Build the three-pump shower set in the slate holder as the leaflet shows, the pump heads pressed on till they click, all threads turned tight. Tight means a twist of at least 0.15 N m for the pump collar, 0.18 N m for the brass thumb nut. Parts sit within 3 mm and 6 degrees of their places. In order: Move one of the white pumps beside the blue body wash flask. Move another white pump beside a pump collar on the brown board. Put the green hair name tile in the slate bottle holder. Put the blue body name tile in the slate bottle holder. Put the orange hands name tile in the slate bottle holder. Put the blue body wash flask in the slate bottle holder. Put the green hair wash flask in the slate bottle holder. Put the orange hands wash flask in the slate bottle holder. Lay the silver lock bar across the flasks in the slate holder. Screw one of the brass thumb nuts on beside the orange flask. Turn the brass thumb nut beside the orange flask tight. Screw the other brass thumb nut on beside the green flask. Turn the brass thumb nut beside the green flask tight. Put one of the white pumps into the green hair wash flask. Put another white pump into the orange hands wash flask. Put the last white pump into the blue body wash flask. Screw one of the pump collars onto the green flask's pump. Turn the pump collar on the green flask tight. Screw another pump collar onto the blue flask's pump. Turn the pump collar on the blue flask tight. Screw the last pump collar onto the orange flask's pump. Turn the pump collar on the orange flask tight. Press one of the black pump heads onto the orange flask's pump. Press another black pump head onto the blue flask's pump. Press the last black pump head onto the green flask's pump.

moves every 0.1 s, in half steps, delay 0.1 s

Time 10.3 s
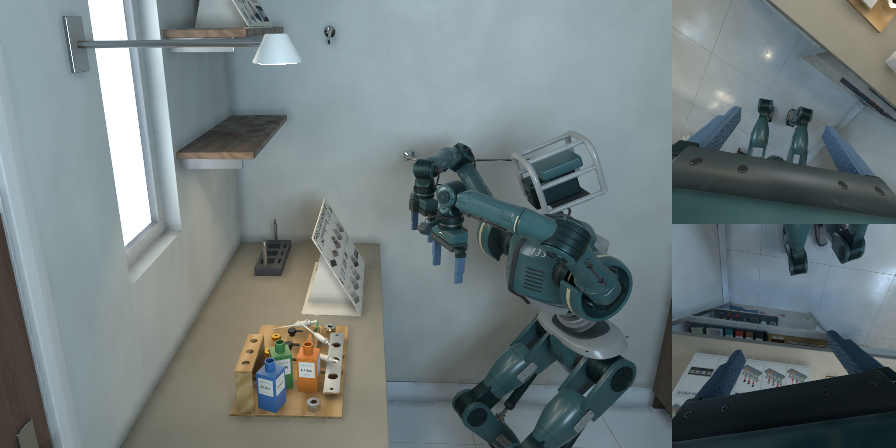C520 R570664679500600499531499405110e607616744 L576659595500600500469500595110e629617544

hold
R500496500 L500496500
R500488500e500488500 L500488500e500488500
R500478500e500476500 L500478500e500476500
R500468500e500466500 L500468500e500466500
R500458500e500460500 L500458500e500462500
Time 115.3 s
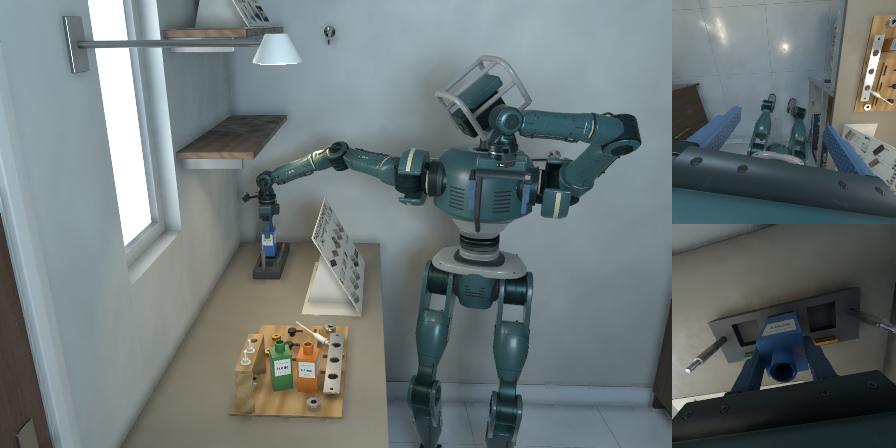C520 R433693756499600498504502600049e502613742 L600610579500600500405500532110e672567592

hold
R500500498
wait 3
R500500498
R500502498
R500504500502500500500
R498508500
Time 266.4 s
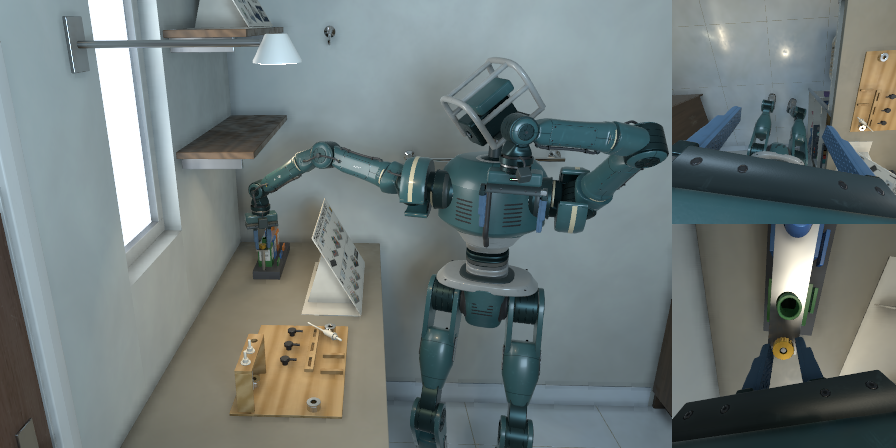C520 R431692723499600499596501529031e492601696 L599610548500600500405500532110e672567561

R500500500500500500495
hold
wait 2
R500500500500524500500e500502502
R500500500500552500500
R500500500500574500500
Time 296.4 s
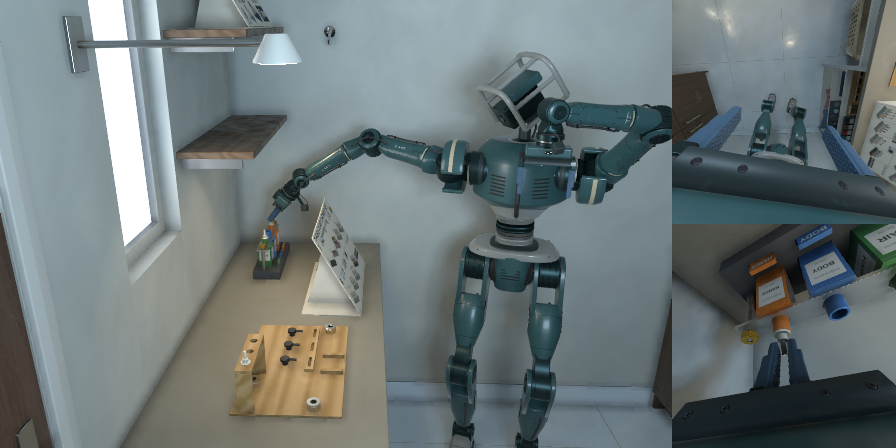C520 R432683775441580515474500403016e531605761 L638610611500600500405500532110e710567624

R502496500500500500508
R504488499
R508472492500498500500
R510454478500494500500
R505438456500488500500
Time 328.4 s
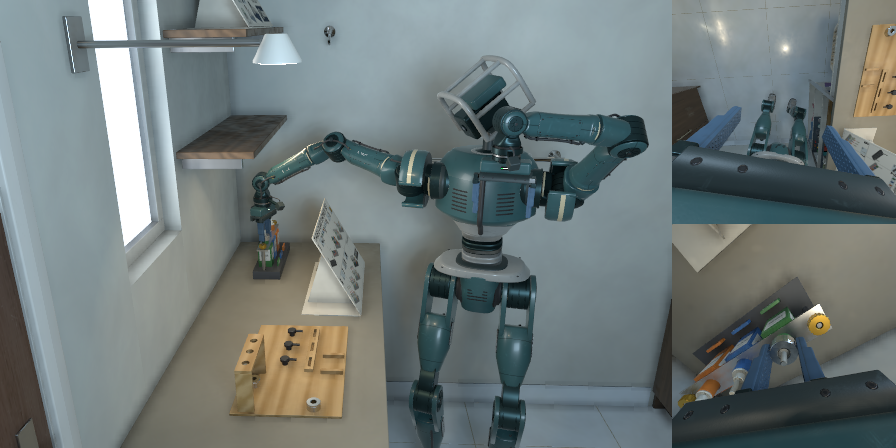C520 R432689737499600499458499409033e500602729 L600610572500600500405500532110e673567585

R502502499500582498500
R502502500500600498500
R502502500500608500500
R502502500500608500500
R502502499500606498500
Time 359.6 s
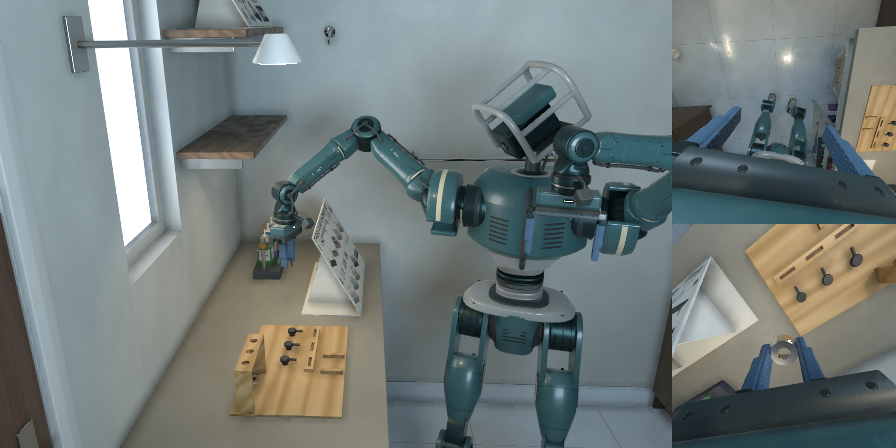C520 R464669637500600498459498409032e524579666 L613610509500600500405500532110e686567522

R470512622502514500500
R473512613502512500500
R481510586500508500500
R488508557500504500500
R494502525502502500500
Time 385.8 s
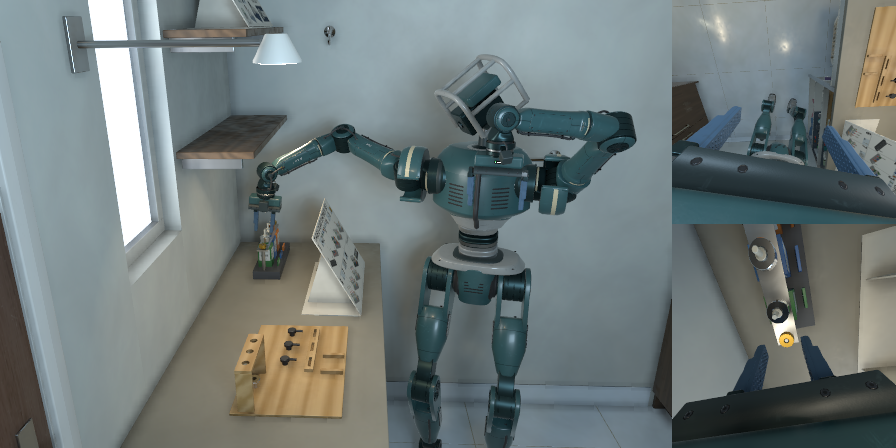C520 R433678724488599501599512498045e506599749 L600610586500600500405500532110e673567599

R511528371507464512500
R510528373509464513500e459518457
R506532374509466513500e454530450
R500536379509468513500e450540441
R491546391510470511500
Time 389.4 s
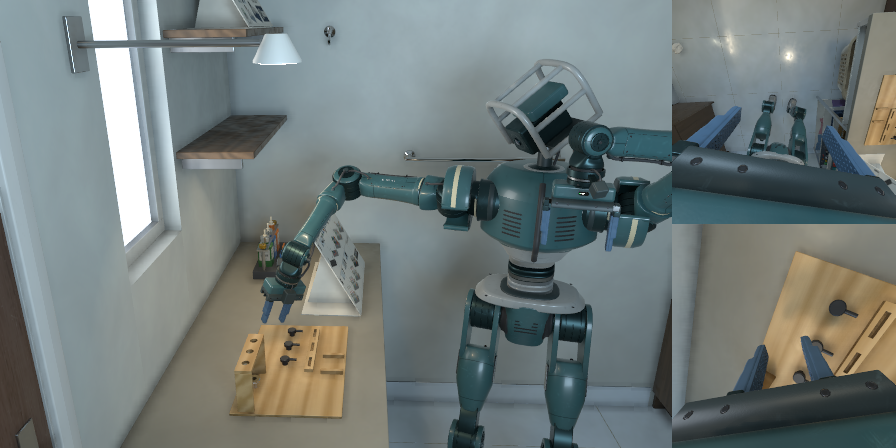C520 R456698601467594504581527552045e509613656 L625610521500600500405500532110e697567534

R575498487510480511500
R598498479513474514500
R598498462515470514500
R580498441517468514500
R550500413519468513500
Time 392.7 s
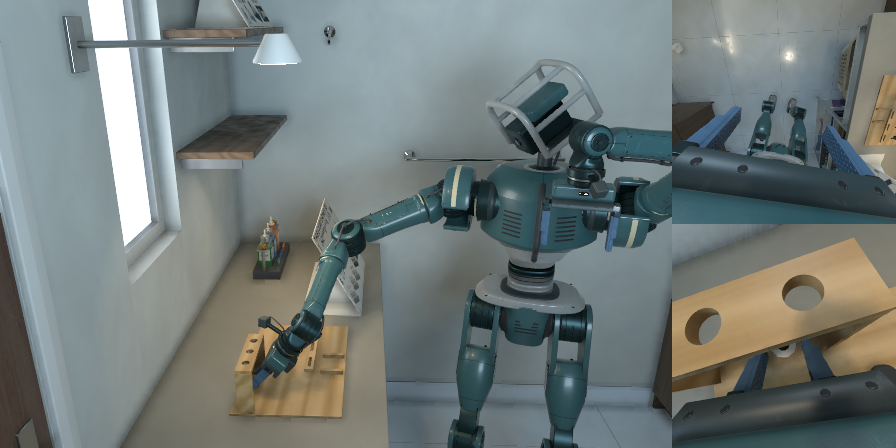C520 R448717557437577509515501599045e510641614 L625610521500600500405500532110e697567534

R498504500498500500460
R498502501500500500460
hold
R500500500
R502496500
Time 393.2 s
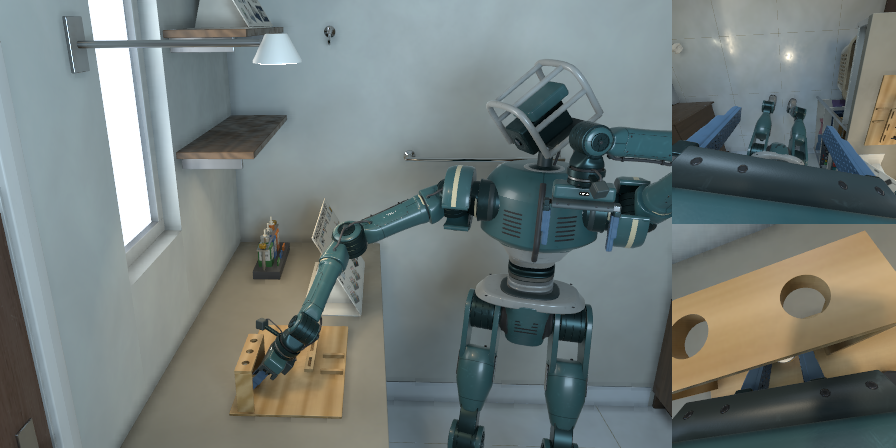C520 R447718557437577509515501599033e510642613 L625610521500600500405500532110e697567534

R504492499
R509482498
R517474498
R523470497
R528468496
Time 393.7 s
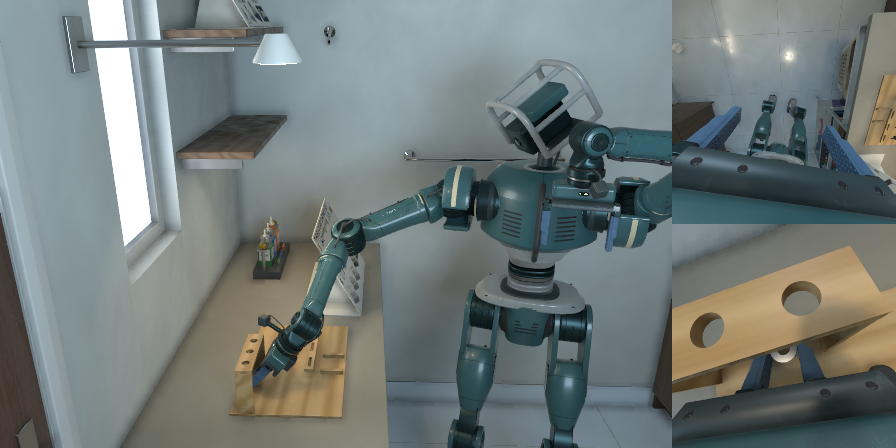C520 R449715557437577509515501599032e509640615 L625610521500600500405500532110e697567534

R530468495
R528468496
R530468495
R528466496
R527464498
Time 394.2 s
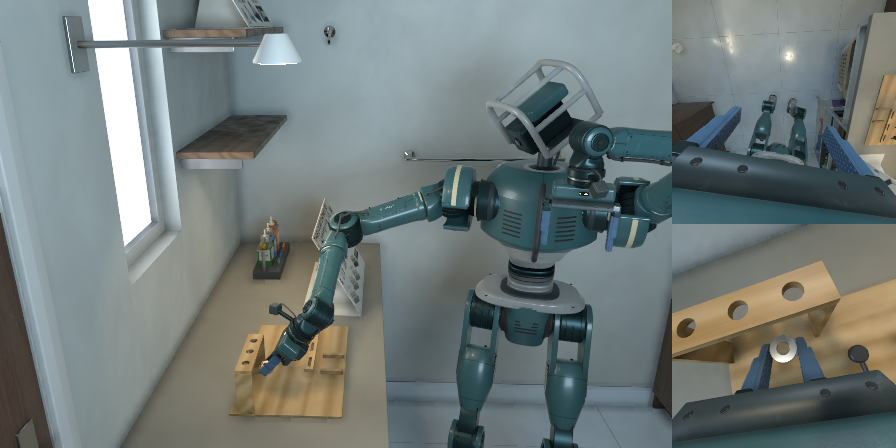C520 R457706556437577509515501599032e507636619 L625610521500600500405500532110e697567534

R523458506500502500500
R518444527500506500500
R514428551500510500500
R513414573500514500500
R514404588500516498500
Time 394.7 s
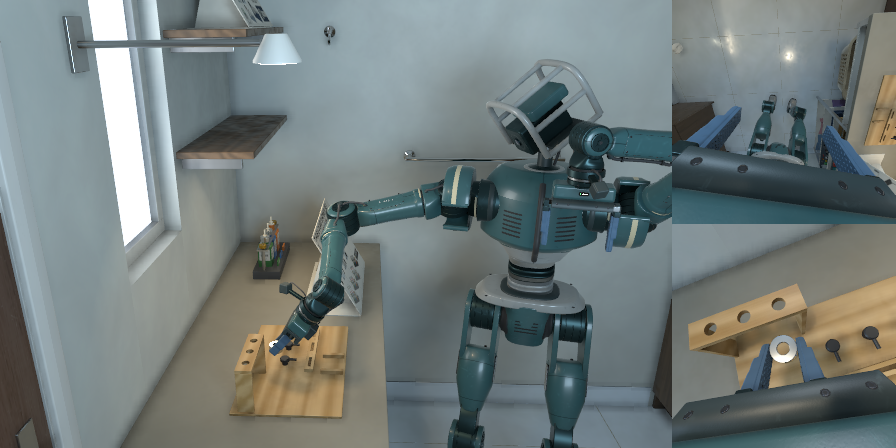C520 R463692561437577511519501598032e505630627 L625610520500600500405500532110e697567534

R514400594500518498500
R513402598502520500500
R508414601502520500500
R501430605500520498500
R490458617500522498500e530464581
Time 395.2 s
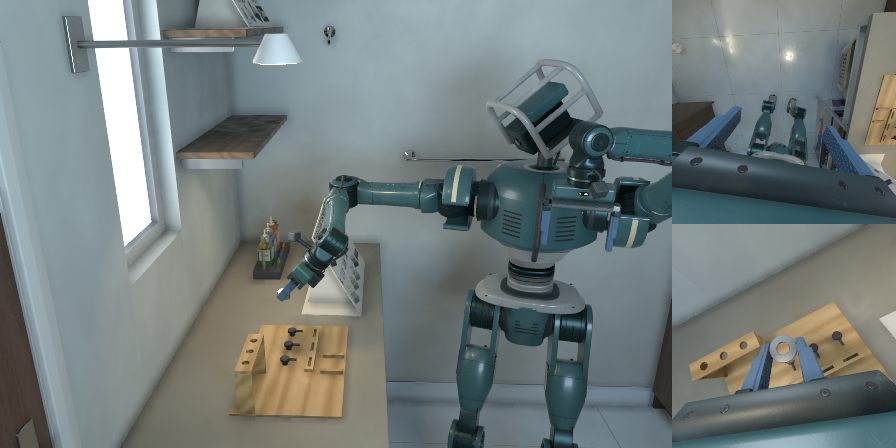C520 R466667586440577521534501594032e507617649 L625610521500600500405500532110e697567534

R480482625502524500500
R469502626502526500500
R462514622500524500500
R449526615500524500500
R440536611500524500500e520490528
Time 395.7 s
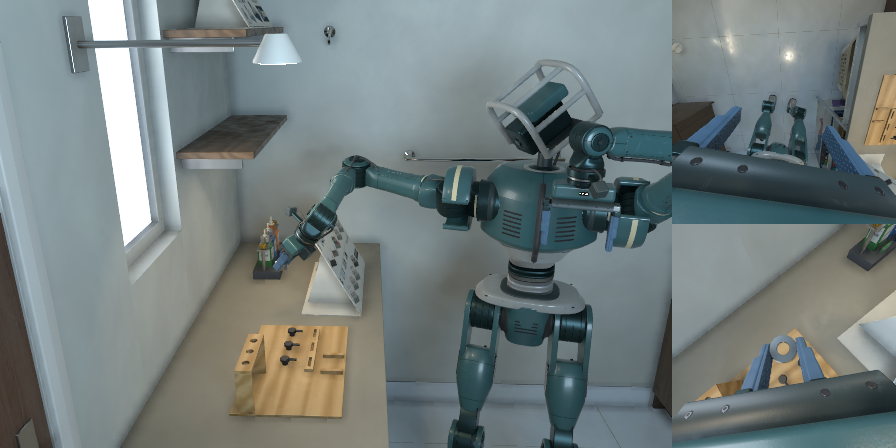C520 R460663619446577533554501584032e516607669 L625610521500600500405500532110e697567534

R438542604500522500500e512498517
R442540595500520500500e504502507
R455530573500516500500
R470518546500510500500
R485508521
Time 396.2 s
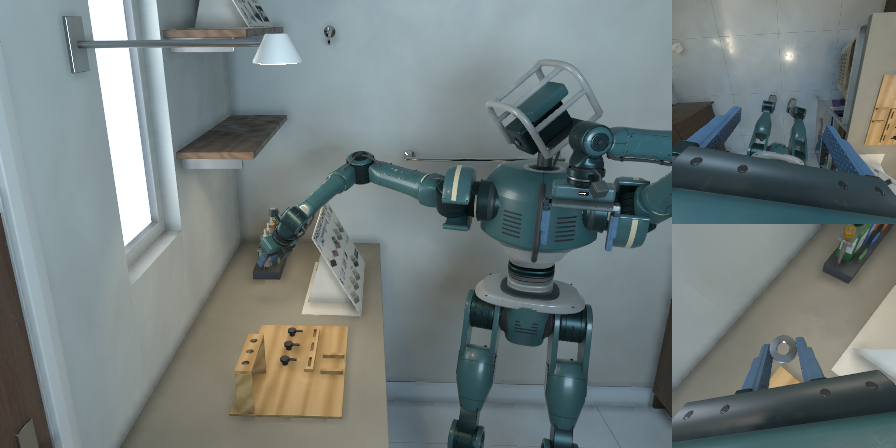C520 R445673645454578543569501572032e519606673 L625610521500600500405500532110e697567534

hold
hold
hold
hold
R500500498500502500500
hold
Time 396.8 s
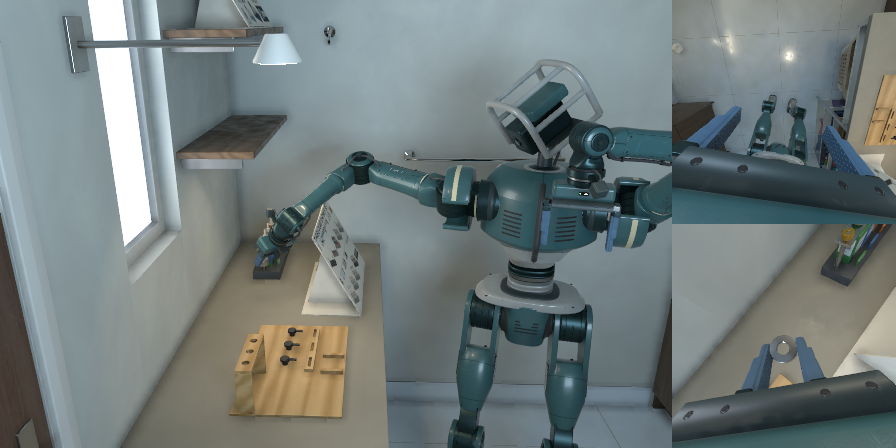C520 R444674648455578544570501571032e519606673 L625610521500600500405500532110e697567534

R500500498
hold
hold
B498498500
B492494500
B484489500
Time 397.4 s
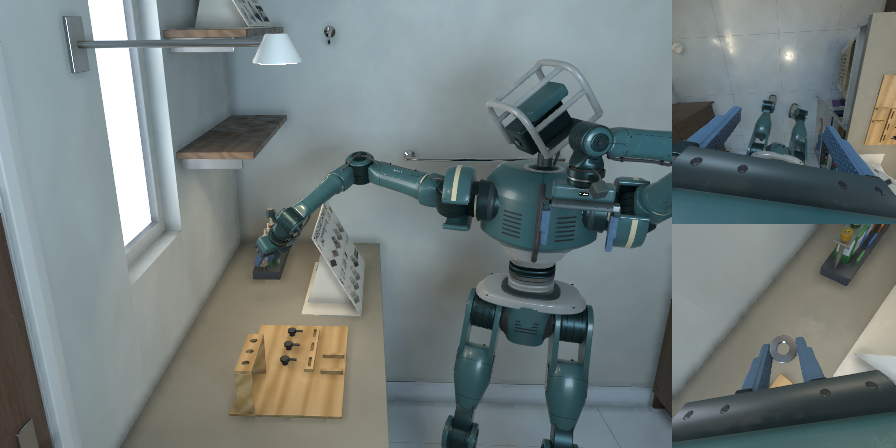C520 R443674648455577544571501570032e519606673 L625610521500600500405500532110e697567534

B475484500
B467478500
B461473500
B455470500
B451467500
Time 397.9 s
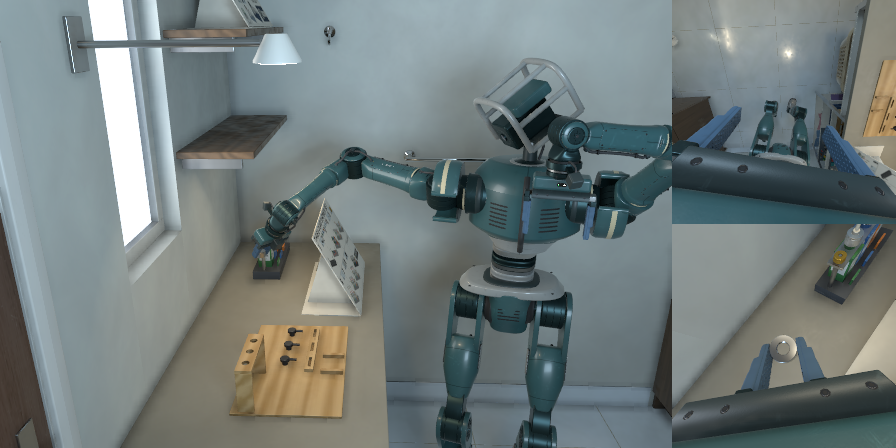C520 R438674667455578544571501570032e514606689 L619610540500600500405500532110e692567550

B448465499
B447464499
B447464500
B448465500
B450467500
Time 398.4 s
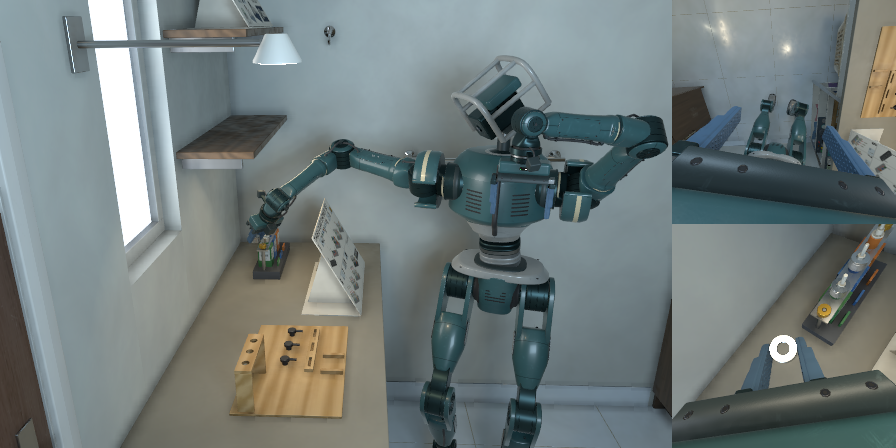C520 R429674700455578544571501570032e505606722 L610610573500600500405500532110e683567583

B454469500
B460472500
B466477500
B473482500
B481487500
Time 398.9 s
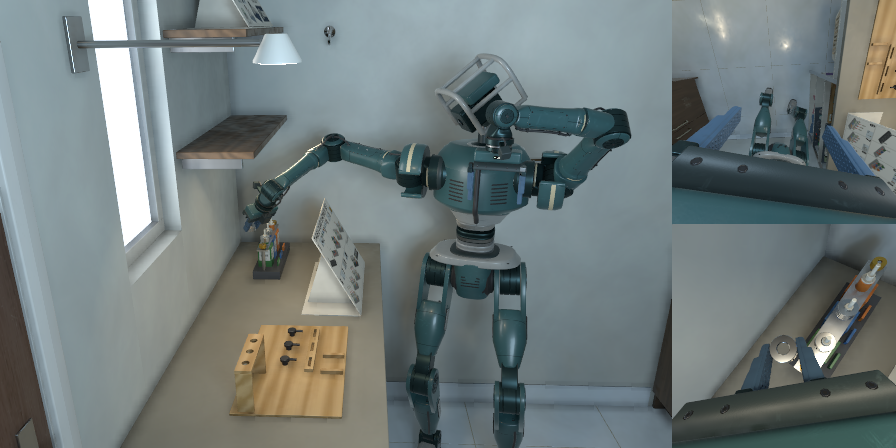C520 R421674726455578544571501570032e497606749 L602610599501600500405501532110e675567610

B490493500
hold
hold
hold
hold
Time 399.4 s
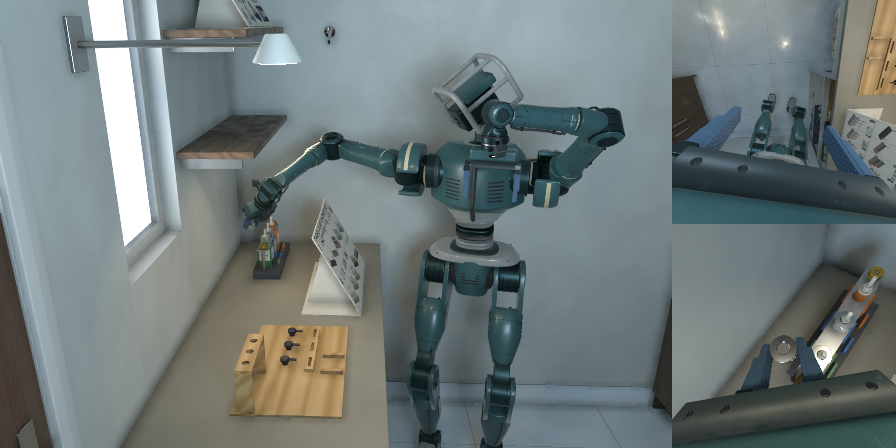C520 R420674730455578544571501570032e495606755 L601610603500600500405500532110e674567616

hold
R504500517
R511500540
R521500573
R528500597
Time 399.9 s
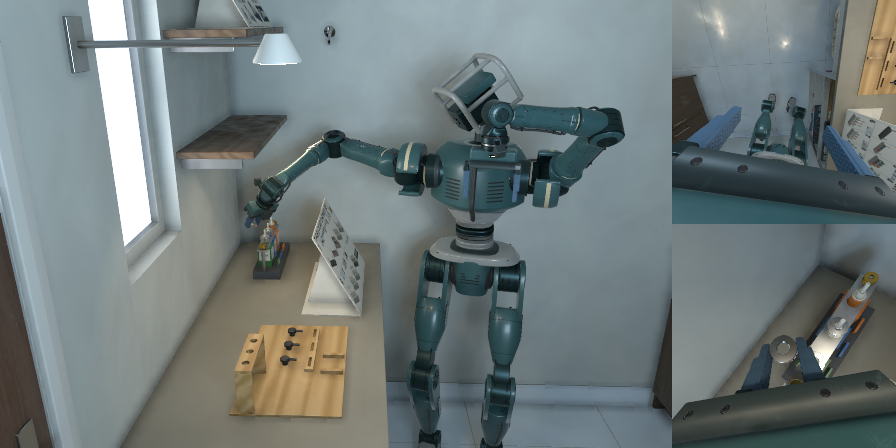C520 R422674736455577544571501570032e497605757 L601610603500600500405500532110e674567616

R532498613e562474558
R533500617500500502500e568480558
R532506613e564484549
R528510604e553486536
R523512576e536494523
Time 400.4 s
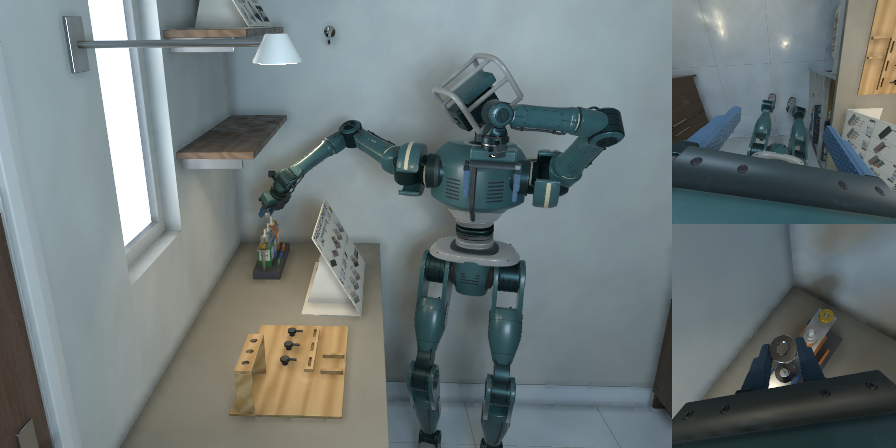C520 R430675766454577544571502570032e513599771 L601610603500600500405500532110e674567616

R515512549e525500516
R507510522
R501510506
R500518500
R500524500
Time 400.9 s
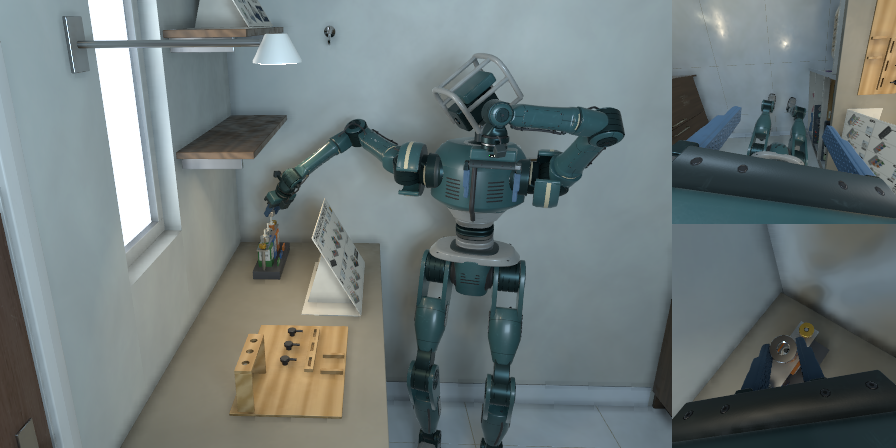C520 R433678775454577544571502570032e518598775 L601610603500600500405500532110e674567616

R499526498
R499526498
R500520500
R500512500
R502506500
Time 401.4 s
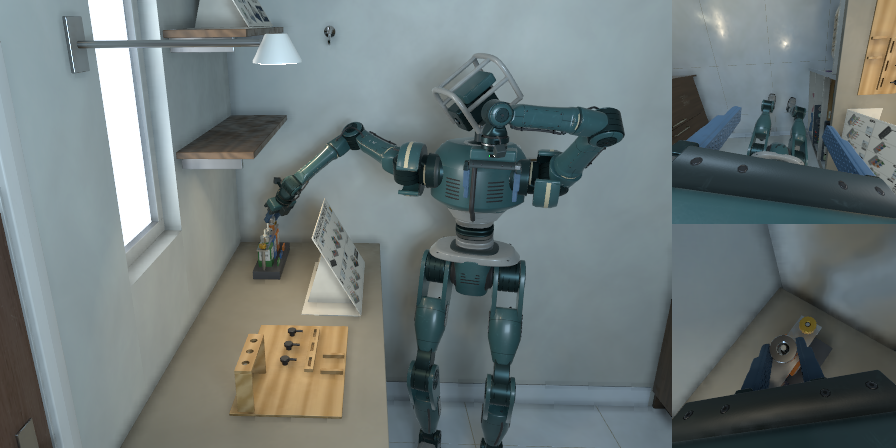C520 R433684775454577544571502570032e516601774 L601610603500600500405500532110e674567616

hold
R500500500
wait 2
R500502502492500492500
R497504503483498484500
R498504501482498481500
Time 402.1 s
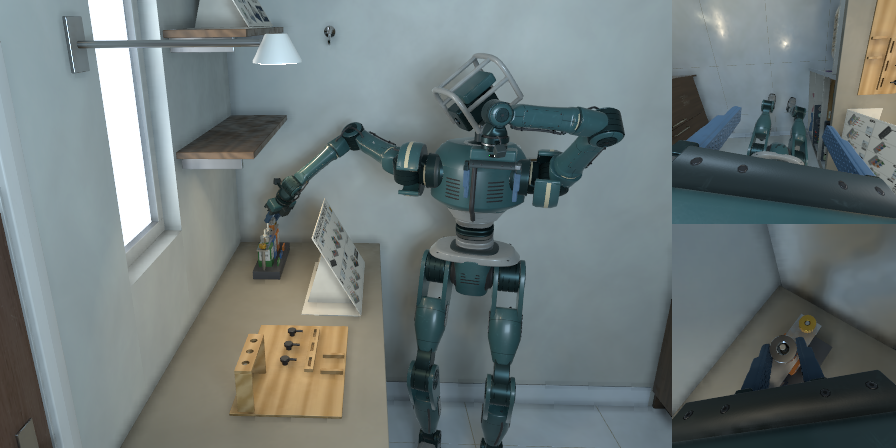C520 R433685775456579543571502570032e516601774 L601610603500600500405500532110e674567616

R498504500485500486500
R499506498492500492500
R502506500
R504504499502500500500
R502502499505500505500
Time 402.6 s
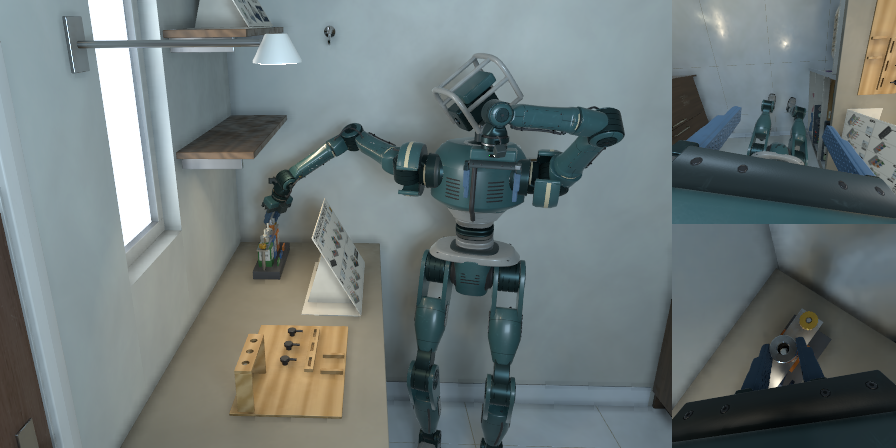C520 R432686775465587533571502571032e515602774 L601610603500600500405500532110e674567616

R502502499511500513500
R502504499517500516500
R502504499515500516500
R500504498512500511500
R500504500
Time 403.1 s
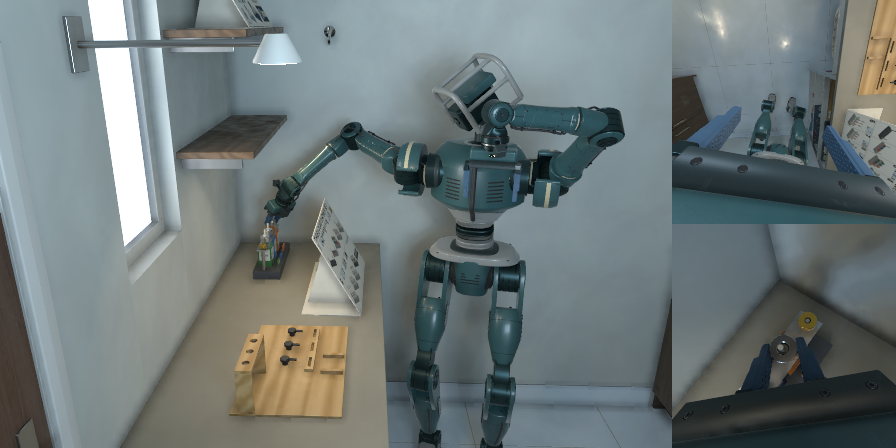C520 R433687775455579542571502571033e515601773 L601610603500600500405500532110e674567616

hold
R498500500
R498500500
hold
hold
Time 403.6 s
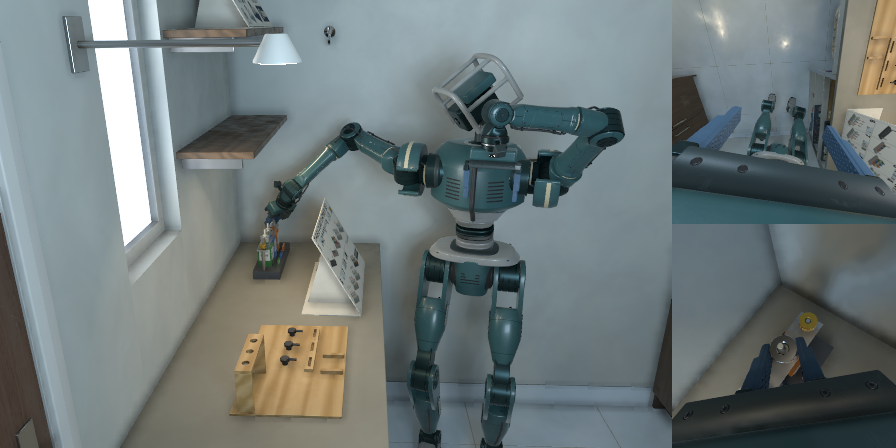C520 R433688775454577544571502571033e514601773 L601610603500600500405500532110e674567616

R500502500500500502504
hold
R500504500
R500504500500500500514
hold
hold
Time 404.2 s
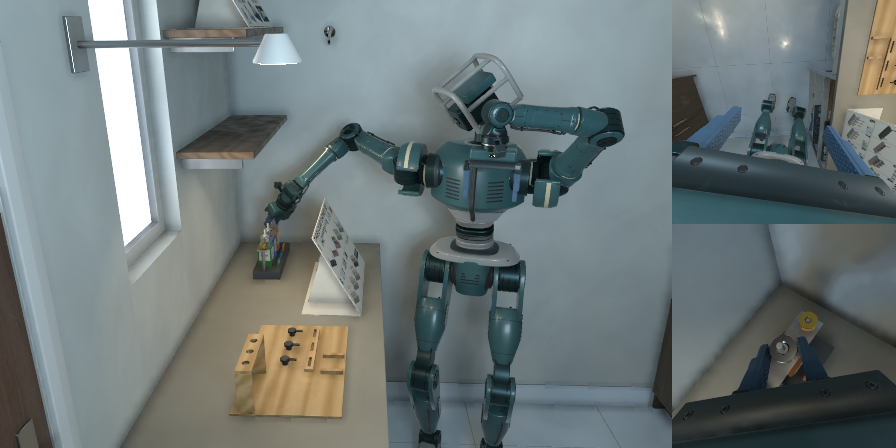C520 R433688775453577544571502571042e514602773 L601610603500600500405500532110e674567616

hold
R500500500499500498500
R500502500492500490500
R500502500482500479500
R500502502474500471500e500504500
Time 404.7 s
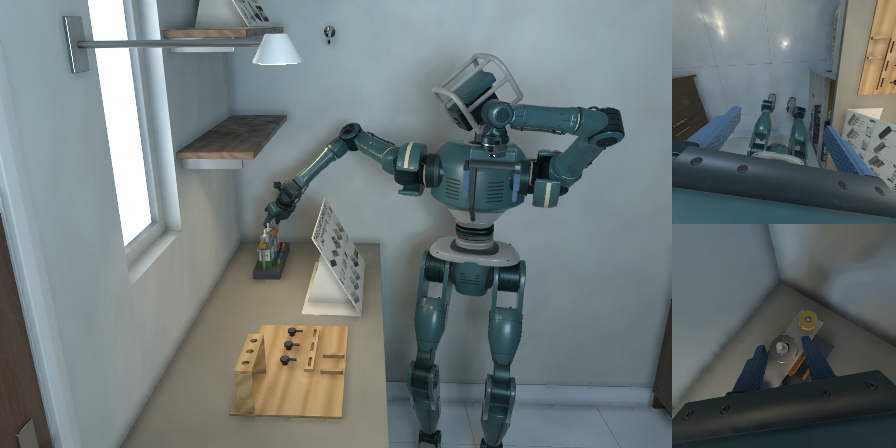C520 R433689775456579542571502571047e514602773 L601610603500600500405500532110e674567616

R500500500467500465500
R500498498463500464500
R503498497463500464500
R503498495466496463500e469550484
R503498495469486466500
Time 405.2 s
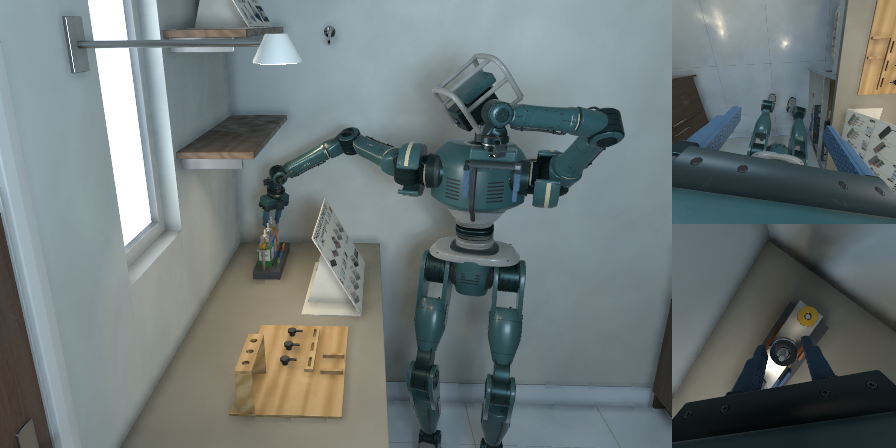C520 R433688775483597516571501570047e511607772 L601610603500600500405500532110e674567616

R501498496481458477500
R502500499493430488500
R502500500499412496500
R500502502500404500500
R500502502500402500500e501510502
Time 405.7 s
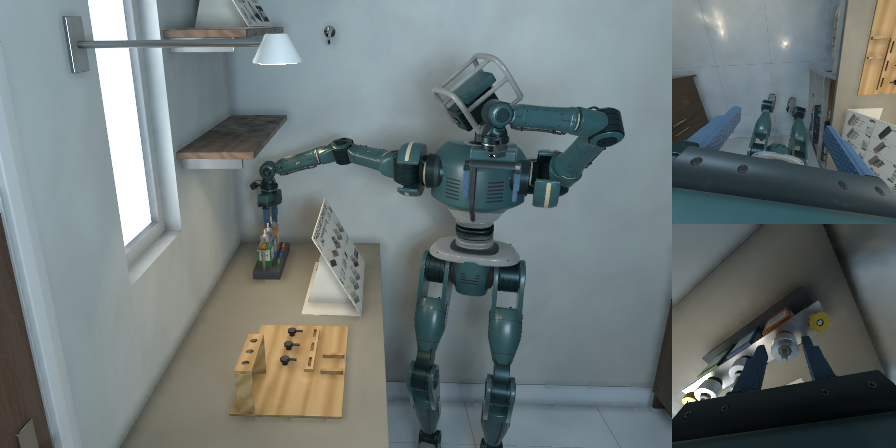C520 R433688774500600499532501595047e506614768 L601610603500600500405500532110e674567616

R500502502500402500500
R500500500500402500500
R500500500500402500500e503510505
R500502500500400500500
R500502502500402500500
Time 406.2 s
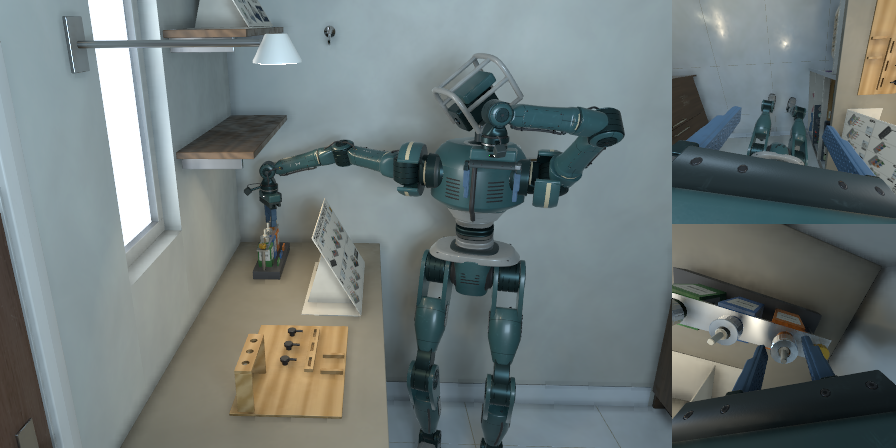C520 R433688774500600499445501583047e506617768 L601610603500600500405500532110e674567616

R500502502500402500500
R500502500500402500500
R500500500500402500500e506510501
R500500500500402500500
R500502500500402500500
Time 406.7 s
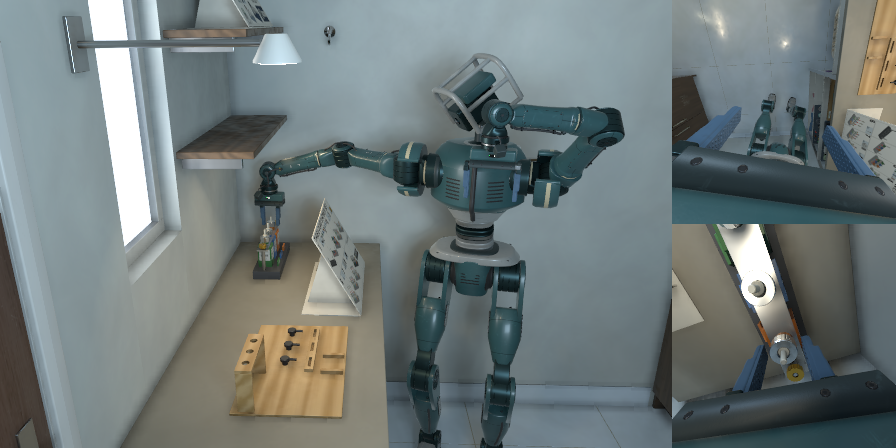C520 R433689774500600499400500507047e506618769 L601610603500600500405500532110e674567616

R500502500500404500500
R498500500500418500500
R498500500500436500494
R500500500500464500500
R500500500500488500494
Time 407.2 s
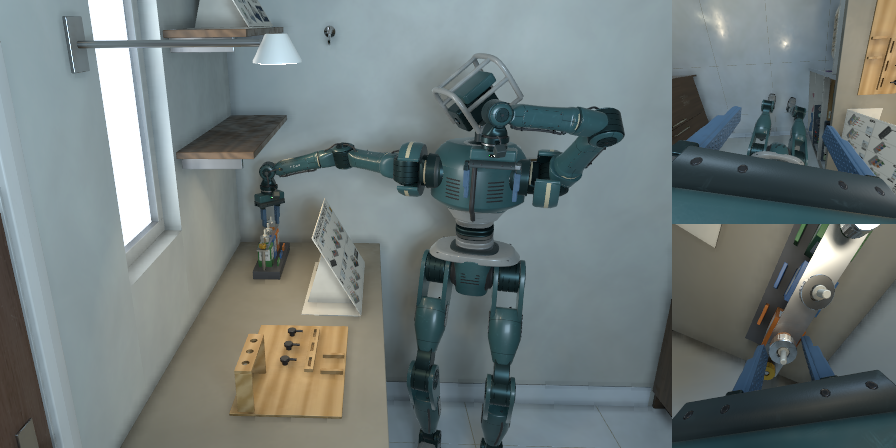C520 R433689774500600498425499434042e506619768 L601610603500600500405500532110e674567616

R500500500500498500500
R500500500500500500494
hold
R500500500500500500494
hold
R500500500500500500494
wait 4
R500500498
hold
hold
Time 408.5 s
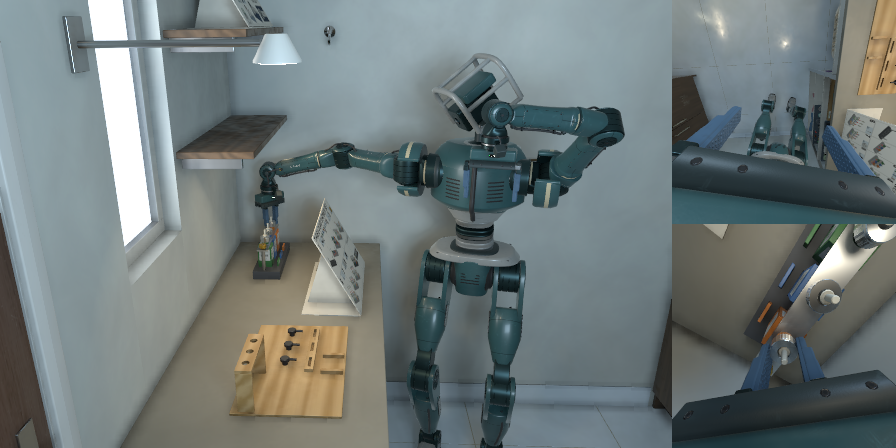C520 R433689774500600499429499429033e506619769 L601610603500600500405500532110e674567616

R500500498500528500500e504504501
R500500498500560500500
R500500498500584500500
R500500498500598500500
R500500498500606500500e502498500
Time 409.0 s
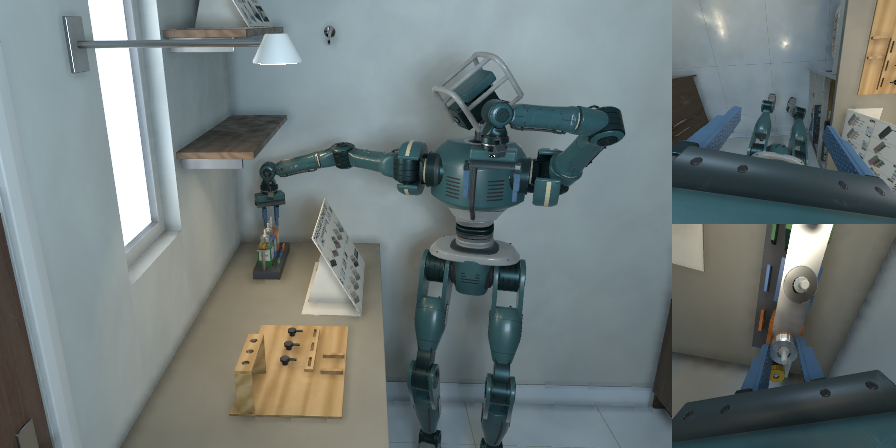C520 R433689774499600499405499470033e506619769 L601610603500600500405500532110e674566616

R500500498500606500500
R500500498500606500500
R500500498500606500500
R500500498500608502500e501498502
R500500498500608502500
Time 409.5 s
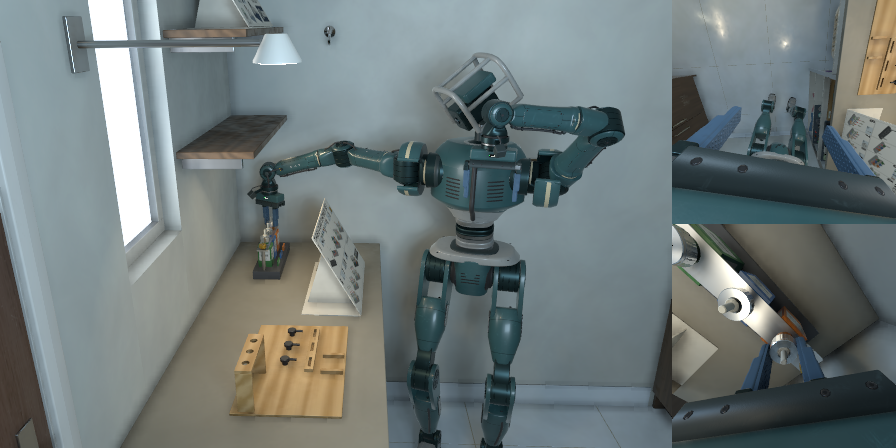C520 R433689774500600499422500563033e506617768 L601610603500600500405500532110e674567616

R499500498500606500500
R499500498500606500500
R499500498500606502500e502494500
R499500498500606502500
R499500498500606500500
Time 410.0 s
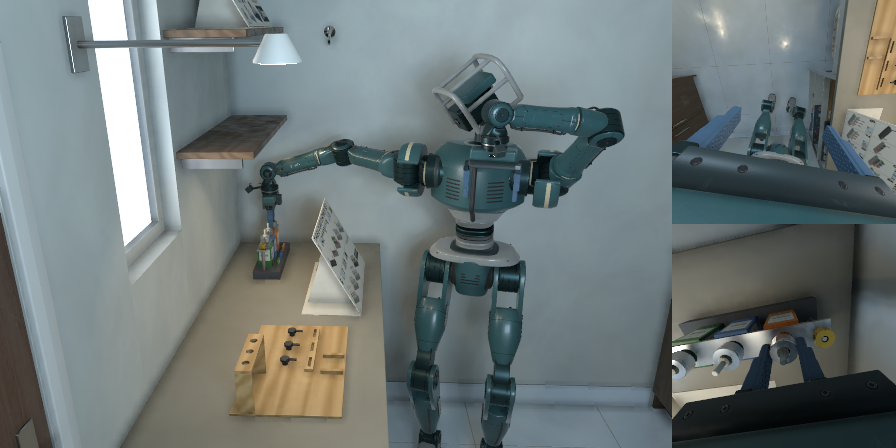C520 R433689774499600499510501600033e506615768 L601610603500600500405500532110e674567616

R499500498500608500500e497496497
R499500498500608500500
R498500500500606500500
R498500500500606500500
R498500500500606502500e498496500
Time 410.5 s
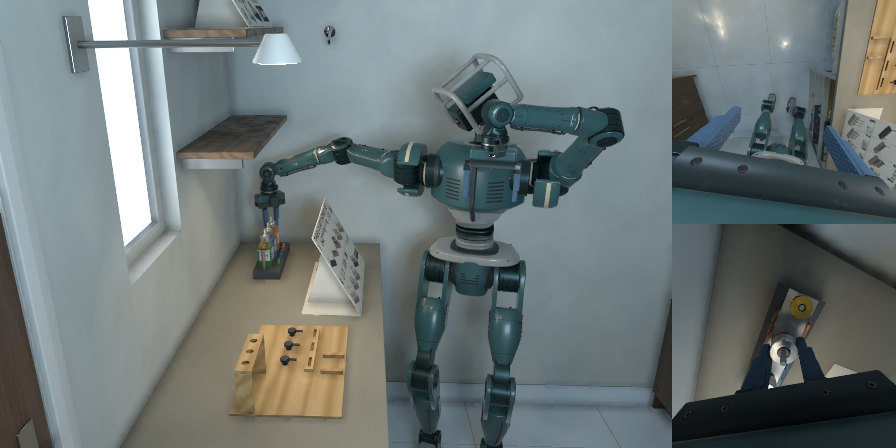C520 R433689774500600499589501546033e505614767 L601610603500600500405500532110e674567616

R498500500500606502500
R498500500500608500500
R498500500500608500500
R498500500500606502500
R498500500500606500500e499494496
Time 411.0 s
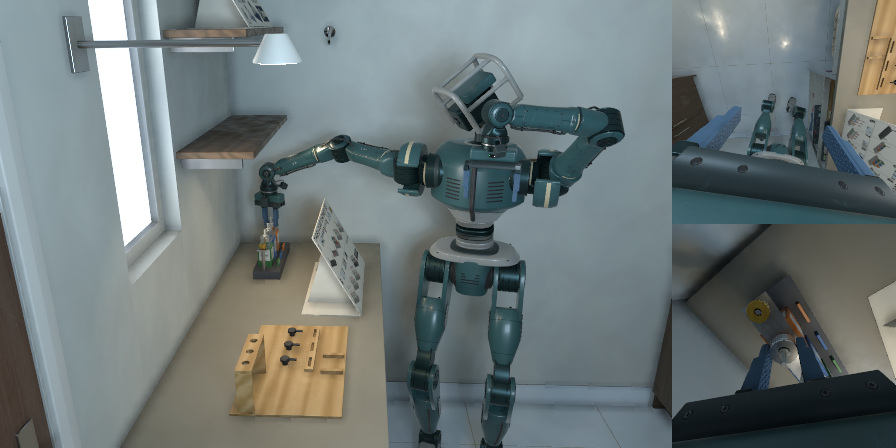C520 R433689774500600499587500451033e504611766 L601610603500600500405500532110e674567616

R500500500500604500500
R500500500500590500500
R500500500500572500510
R500500500500542500500
R500500500
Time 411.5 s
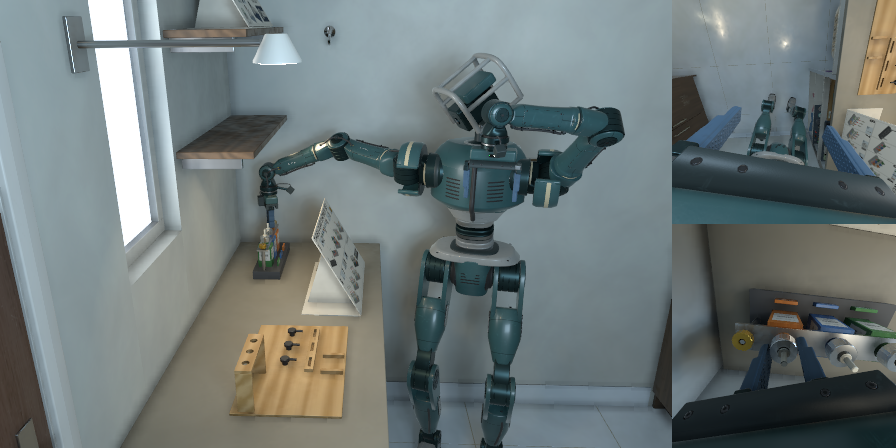C520 R433689774499600499525499403039e503609765 L601610603500600500405500532110e674567616

R500500500500502500500
R500500500500496500500
R500500500500472500500
R502500500500444500500e506510508
R502500500500418500500
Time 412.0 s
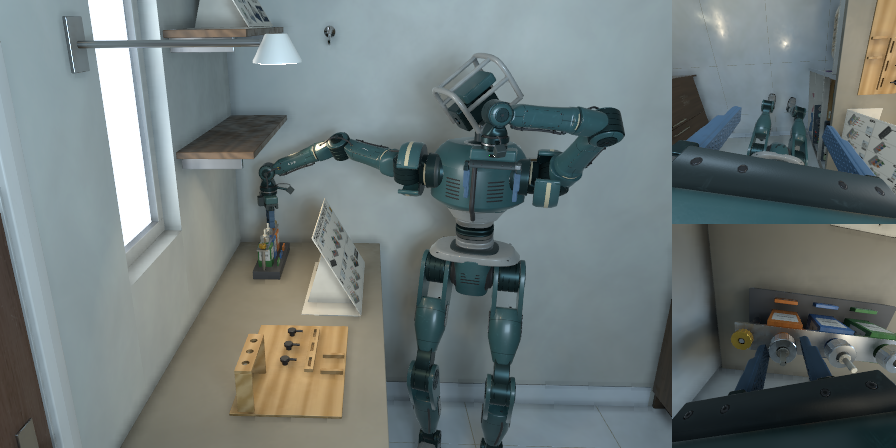C520 R433690774499600499535499406043e503609765 L601610603500600500405500532110e674567616

R500500500500402500500
R498500500500396500500
R500500500500394500500e504514507
R500500500500392500500
R500500500500394500500
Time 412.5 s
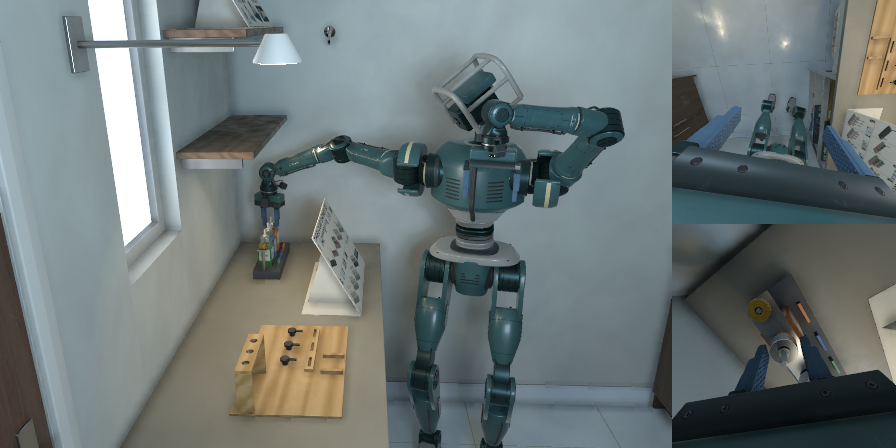C520 R433690774499600499596500472043e504612766 L601610603500600500405500532110e674567616

R502500500502394500500
R502500500500394500500e505508505
R500500500500394500500
R500500500500394500500
R500500500500394500500e503514505
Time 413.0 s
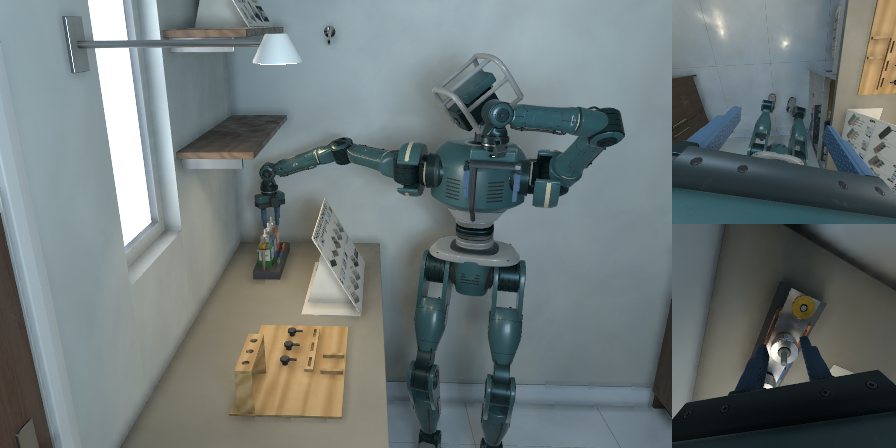C520 R433690774499600499576501564043e505614767 L601610603500600500405500532110e674567616

R500500500500394500500
R500500500500396500500
R500500502500394500500
R500500502500394500500
R500502500500394500500e503508505
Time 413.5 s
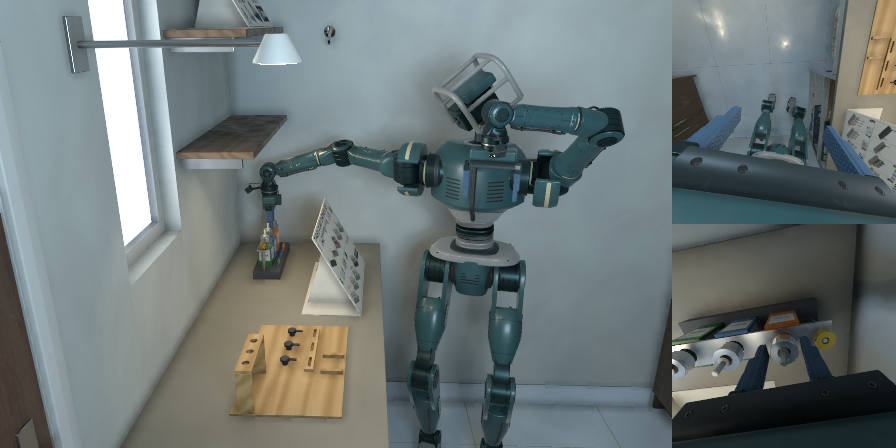C520 R433690774499600499489501599043e506616768 L601610603500600500405500532110e674567616

R500500500500394500500
R500500500500394500500
R500500500500394500500e506510501
R500500500500394500500
R500500502500394500500
